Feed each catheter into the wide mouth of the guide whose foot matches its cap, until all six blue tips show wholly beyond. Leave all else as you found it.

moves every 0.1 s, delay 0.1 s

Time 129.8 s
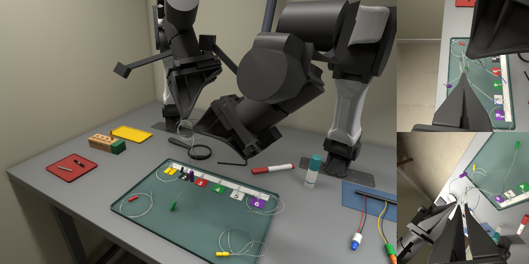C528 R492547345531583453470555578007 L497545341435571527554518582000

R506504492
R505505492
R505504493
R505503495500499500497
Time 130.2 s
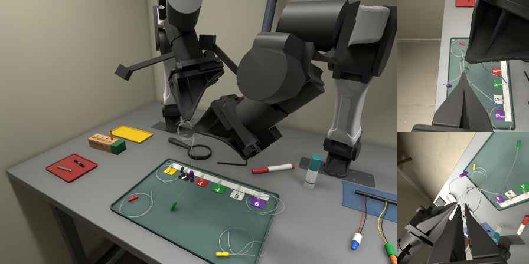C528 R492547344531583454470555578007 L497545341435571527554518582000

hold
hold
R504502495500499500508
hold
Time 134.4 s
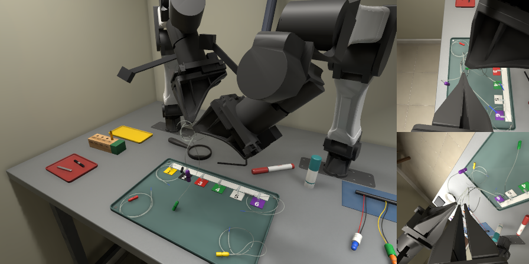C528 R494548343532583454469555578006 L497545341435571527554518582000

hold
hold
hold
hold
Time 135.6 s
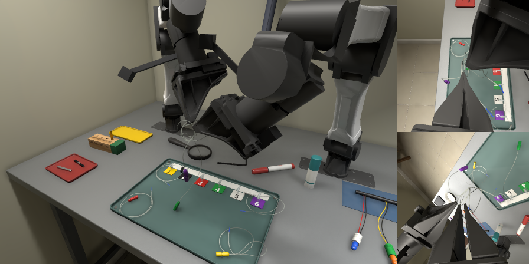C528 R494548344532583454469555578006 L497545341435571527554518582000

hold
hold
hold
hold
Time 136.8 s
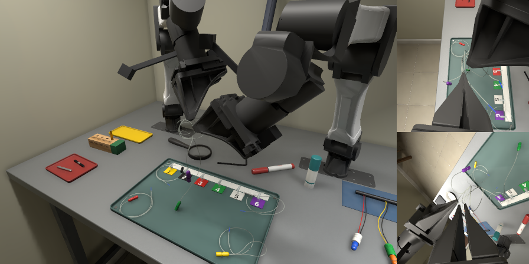C528 R494547344532583453469555577006 L497545341435571527554518582000

R499507506504500501500
R499508506
R498508506505500501503
hold
hold
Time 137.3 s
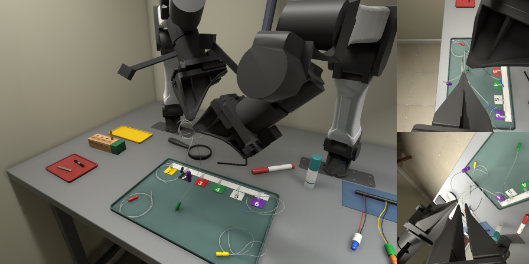C528 R493547344532583454469555577008 L497545341435571527554518582000

hold
hold
hold
hold
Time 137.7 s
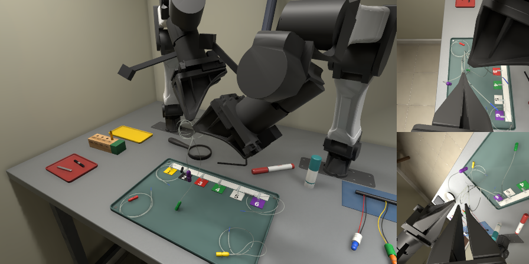C528 R493547345531584455469554578008 L497545341435571527554518582000

hold
R499506502
R499507501
R499508501
hold
R499509500503501500500
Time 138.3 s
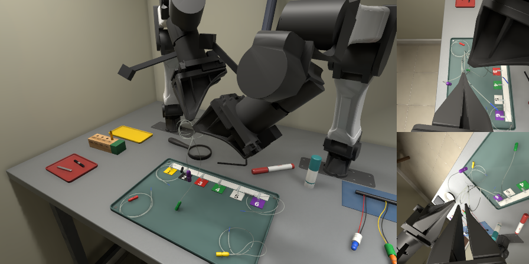C528 R493548345531584455469554578008 L497545341435571527554518582000

hold
R499510500
hold
hold
R499510499
hold
R498511498
hold
R498511497
R498511496
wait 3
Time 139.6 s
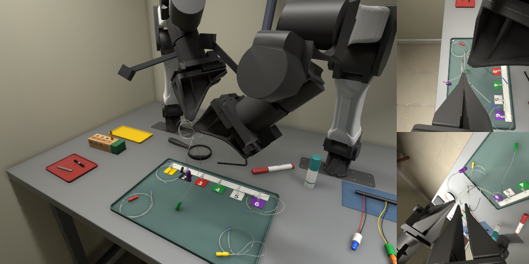C528 R493548344531584455469554578008 L497545341435571527554518582000

hold
R498508497
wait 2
R498509497503501500500
R497509496
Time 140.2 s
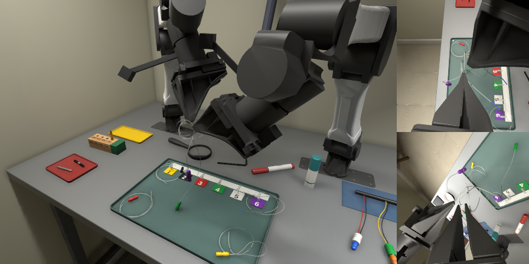C528 R493548344531584455469553579008 L497545341435571527554518582000

hold
R497509496
hold
R497505497502501500500
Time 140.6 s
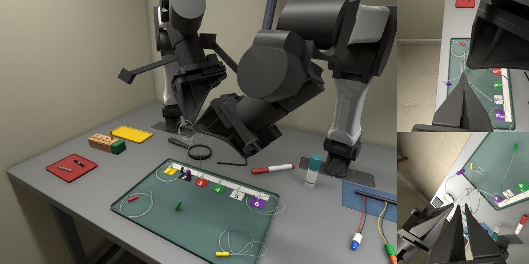C528 R493549344531584456469553579008 L497545341435571527554518582000

hold
hold
hold
R497505497502501500497
hold
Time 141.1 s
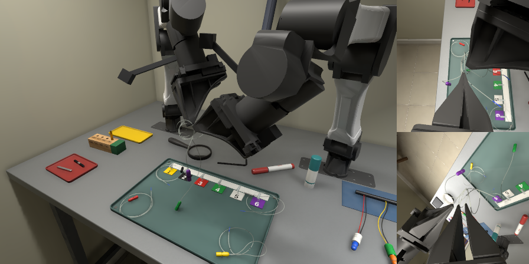C528 R493549344531584456469552579008 L497545341435571527554518582000

hold
hold
hold
hold
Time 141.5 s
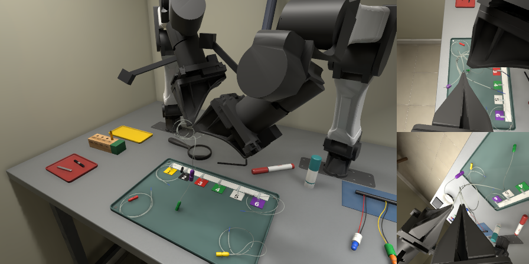C528 R493550344531585456469552579001 L497545341435571527554518582000

hold
hold
hold
hold
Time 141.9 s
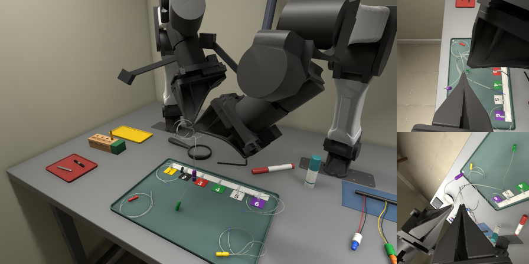C528 R493550344531585456469552579001 L497545341435571527554518582000

hold
hold
hold
hold
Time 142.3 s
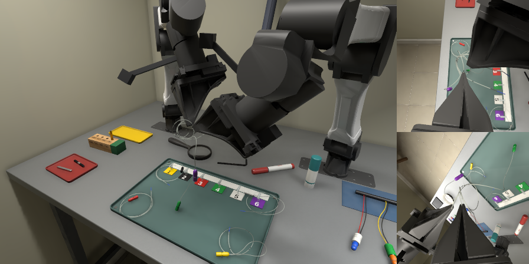C528 R493550344531585456469552579001 L497545341435571527554518582000

hold
hold
hold
hold
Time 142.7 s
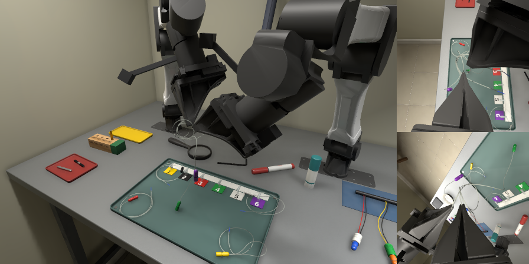C528 R493550344531584456469552579001 L497545341435571527554518582000

hold
hold
hold
hold
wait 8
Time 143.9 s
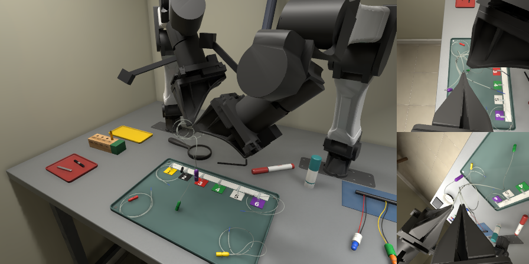C528 R493550344531584456469552579001 L497545341435571527554518582000

hold
hold
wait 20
R498498500497505496500 L505490503496501504500
R497494502493508492500 L505492501495503507500
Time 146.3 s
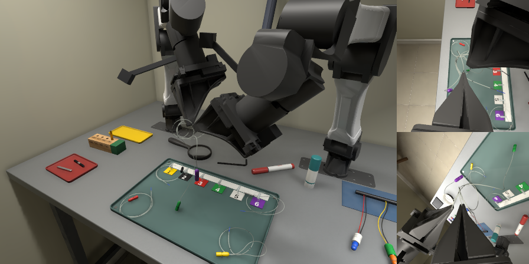C528 R493550344531584456469552579001 L497545341435571527554518582000

R493494502490513491500 L506493501493505509500
R489491502488515491500 L505493501491506510500
R487484498484516491500 L504491500490507511500
R487482494483516491500 L504489499490506512500
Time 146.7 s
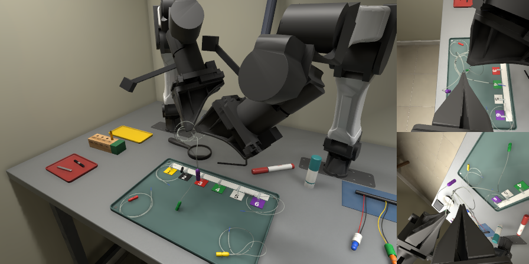C528 R492554346531583454476554581001 L498546341435571527555520581000

R488486493484516492500 L504487499489506512500
R489490493485516492500 L505487500490506512500
R489491493486515492500 L504488500490506511500
R489491494486514492500 L504489499490506511500
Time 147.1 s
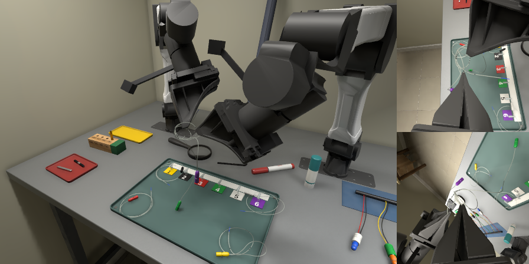C528 R490553347531576443490563577001 L499547341432569526558528577000

R489490495486514492500 L505490499490505510500
R488489496486513492500 L505490499490505510500
R488489496486513492500 L506490499490504510500
R488490497486512492500 L505490499490504510500
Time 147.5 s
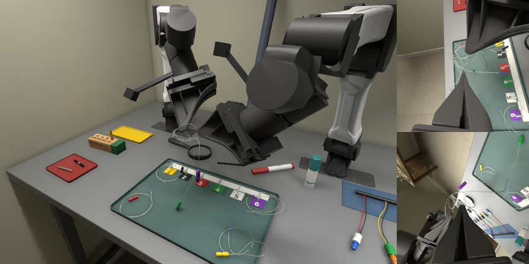C528 R489555347530570435501568573001 L499548341430567525559535573000

R488490497487512493500 L505490499491504510500
R489490497487511493500 L505490499491504509500
R489490496488511494500 L505490498491504509500
R488490497488511494500 L506490499491504509500
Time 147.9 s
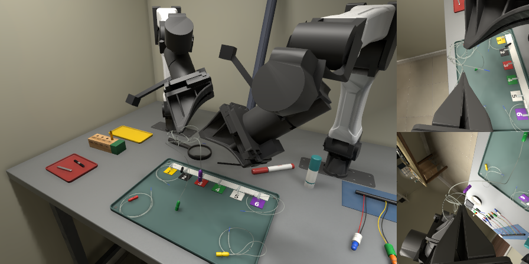C528 R487557347529563428510572568001 L500548341428565524560541569000

R487491497488511494500 L506490499491504509500
R487492497488511494500 L506490499492504509500
R487492498489510494500 L506490499492504509500
R487492498489510494500 L506490499492504508500
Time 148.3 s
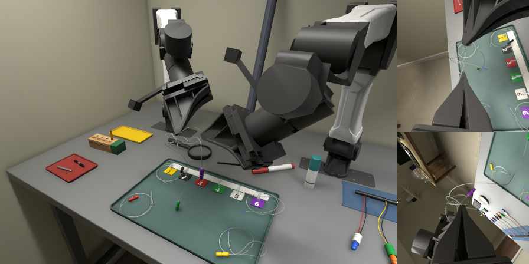C528 R486558347527557423518576563001 L501549341427564523560546566000

hold
hold
hold
L504489501
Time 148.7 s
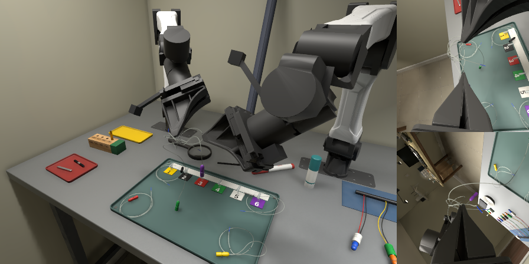C528 R485559347525553419524578558001 L502549340425563523560549563000

hold
hold
hold
hold
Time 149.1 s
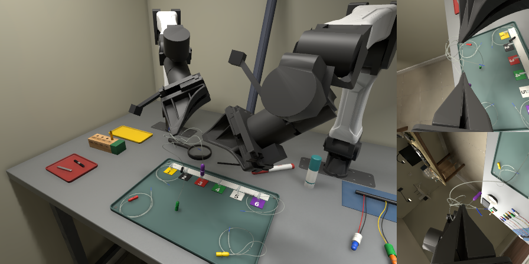C528 R485558347525551418525579557001 L502549340425563522561550562000

hold
hold
hold
hold
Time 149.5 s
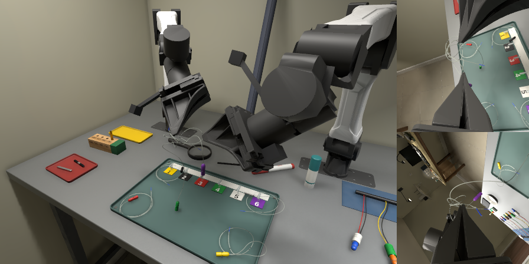C528 R485558347525551418525579557001 L502549340425563522560550562000

hold
hold
hold
hold
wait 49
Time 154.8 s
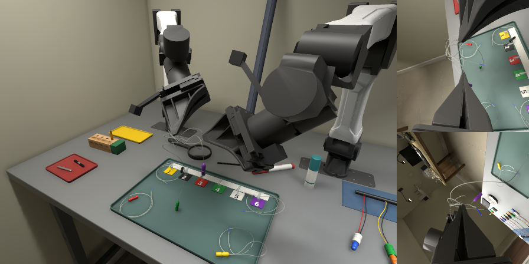C528 R485558347525551418525579557001 L502549340425562522560550562000

hold
hold
hold
hold
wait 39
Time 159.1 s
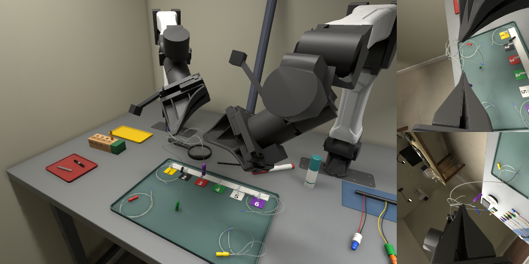C528 R484558347525551418525579557001 L502549340425562522560550562000

hold
hold
hold
hold
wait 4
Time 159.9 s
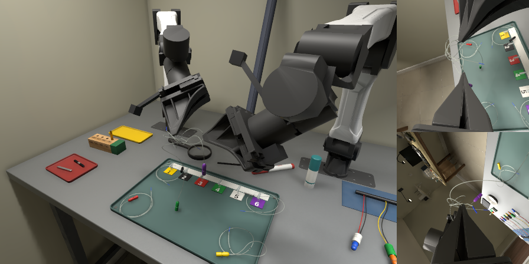C528 R484558347525551418525579557001 L502549340425562522560550562000

hold
hold
hold
hold
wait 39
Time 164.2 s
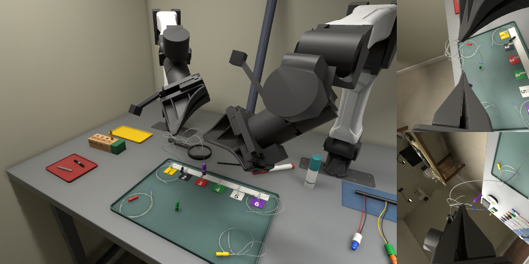C528 R484558347525551418525579557001 L502549340425562522560550562000

hold
hold
hold
hold
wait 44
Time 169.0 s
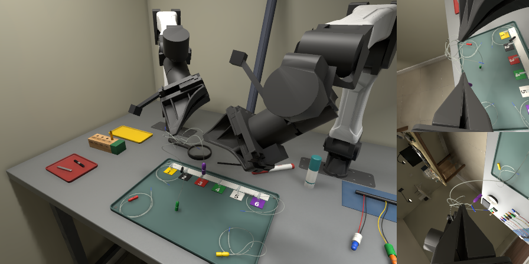C528 R484558347525551418525579557001 L502549340425562522560550562000

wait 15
R493487501498507495500 L503490500493503506500
R492483502500510491500 L504491500489505508500
R491481503501513487500 L505492499485507510500
R491480503501515485500 L505493498483508511500
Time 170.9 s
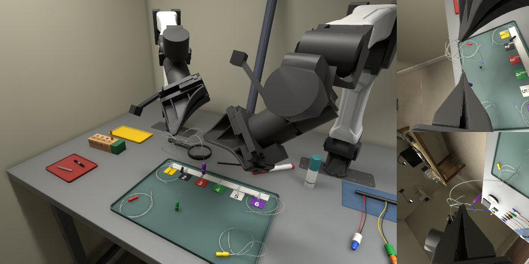C528 R484558347525551418528578557001 L502549340425562522560552561000

R490481504501516484500 L505493496481507510500
R490485505502516484500 L505494493480506509500
R490489507503516485500 L505494493479506509500
R490488506503516485500 L505494493480505509500
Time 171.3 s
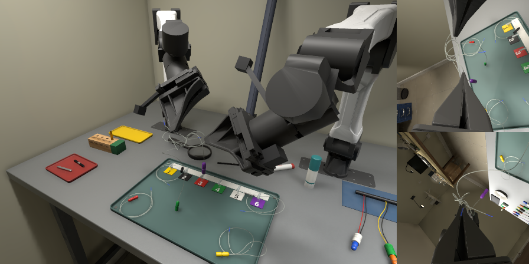C528 R484556347523550416542572555001 L502550340423561520561561550000

R490486506502516485500 L505494493480505509500
R490486506502516485500 L505495493480504508500
R489486506502516486500 L505495492480504508500
R489486507502515486500 L505495492480504507500
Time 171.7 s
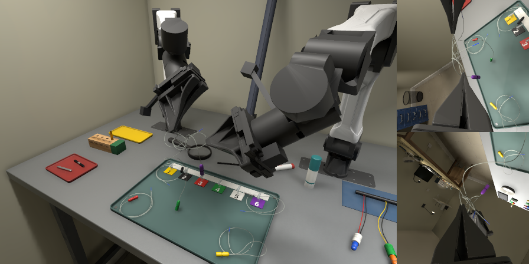C528 R483556348520550416557564552001 L503551339420558517560570539000

R490486507501515487500 L506495491480504507500
R490486507501514487500 L506495491481503507500
R490485507500514488500 L506495491482503507500
R490484507500513488500 L506495491482503506500
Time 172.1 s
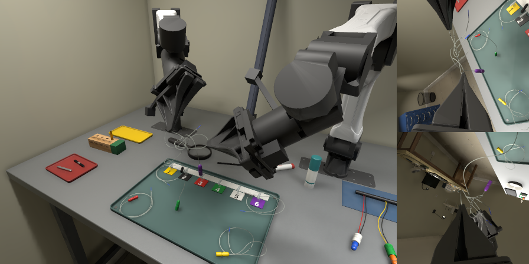C528 R482557349518551416568555548001 L504551338419557513558577527000

R489482507499513489500 L505495491483502506500
R490482506499512489500 L505495491483502505500
R490482506499512490500 L506496492485502505500
R491482506499511491500 L506496491485501505500
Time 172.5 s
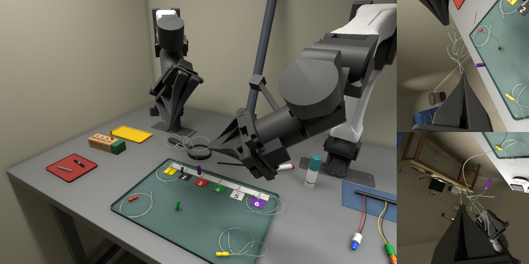C528 R481557350516551415577547543001 L504552337417555510556581517000

R491482506499510492500 L506496491486501505500
R490482507499510492500 L507496491487501504500
R490482507498509493500 L507495491487501504500
R489483507499509493500 L507495491487501504500
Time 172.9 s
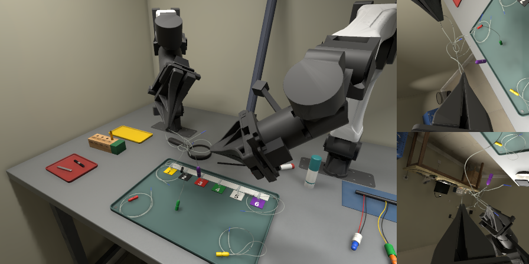C528 R480556351514551415583541538001 L505553336416554508554583509000

R490490509500509493500 L507495492487501504500
R491497511502509494500 L507496493488500504500
R492499510
R493499510502506497500
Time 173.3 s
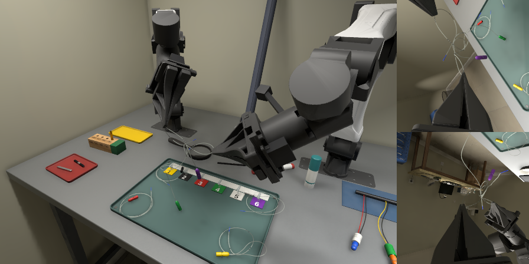C528 R479555352512551415587536534001 L506553335415553506553585503000

hold
L504493494493499502500
hold
hold
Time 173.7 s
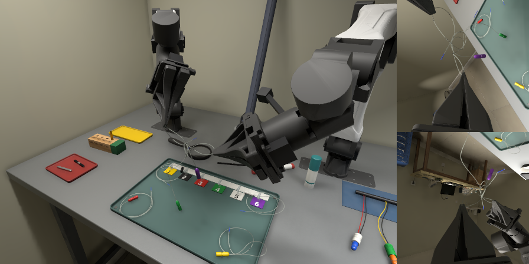C528 R479555352512551415588534533001 L506553335415552506552585501000

R497498509502502496500 L504494494493499502500
R500498510502501494500 L505494494492499503500
R500497511502502492500 L506495493490500503500
R500497511502502492500 L506496492489500503500
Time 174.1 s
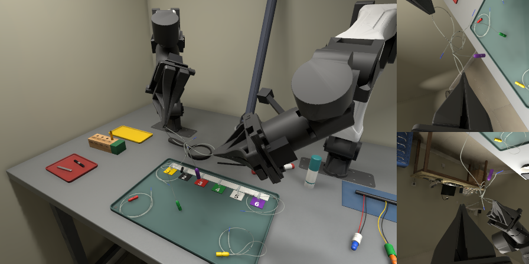C528 R479556353512551415589532532001 L506553335415552505552585499000

R499496512502503492500 L507496492489500503500
R498497512502503492500 L507496491489500503500
R497498513502503492500 L507496491489500503500
R497498513502503492500 L507496491489500503500
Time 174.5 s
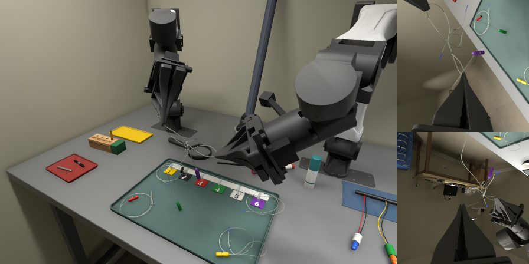C528 R478555353512551415591528530001 L507554334414552504551586495000

R497499513502503493500 L507495493490501504500
R498501513503503493500 L507494495491502505500
R498503513503503493500 L508493496491502505500
R497505514504503493500 L507493496491502505500
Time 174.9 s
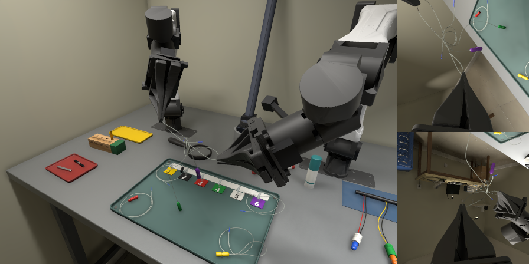C528 R477553354512550414593524527001 L508555332414551503551586490000

R497504514504503494500 L507493496491502505500
R497504514504503494500 L507493496
R498503514503503494500 L507494496492502504500
R498503514 L507494496492502504500
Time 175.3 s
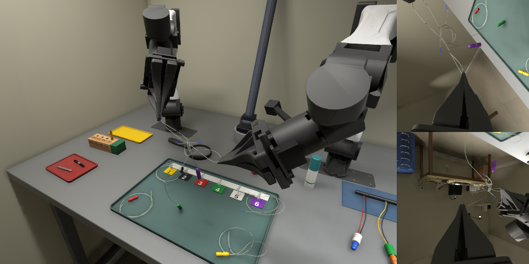C528 R476553355512550414595520525001 L509556331413550502549586486000

R497503515503502495500 L507494496
R497504515503502495500 L507496495
R496504514 L506504493495501502500
R497505514 L505511492498501501500
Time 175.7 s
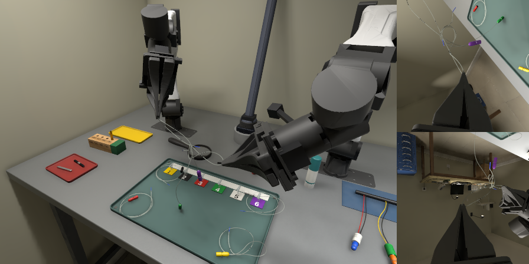C528 R475552356511549414596518522001 L510556330413550501549586483000

R497505514504501496500 L505513492
R498505514 L504513493
L504512494
hold
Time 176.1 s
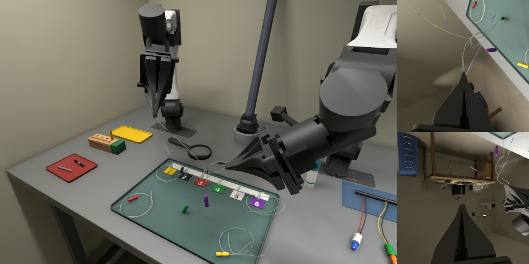C528 R474552358510550414596516521001 L511557329413550500549585482000

hold
hold
L500510497500501500500
hold
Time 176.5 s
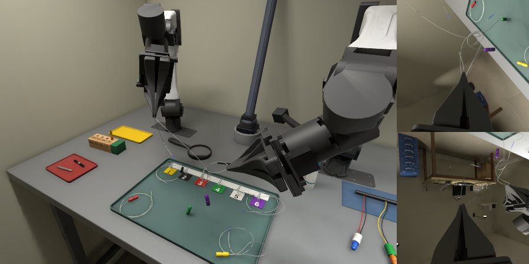C528 R473552358510550414596516521001 L512557328413549500548585481000

hold
hold
hold
R501509498501501499500
